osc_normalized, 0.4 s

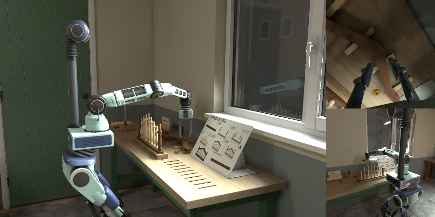R 681 175 89, -1 0 -100, 92 -39 -1, 50. Base. Camera -262 -1708 592, 38 91 -15, 93 -38 0

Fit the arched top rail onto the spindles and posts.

[-0.004, 0.005, -0.053, 0.000, 0.000, 0.000, 0.27, 0.000, 0.000, 0.000]
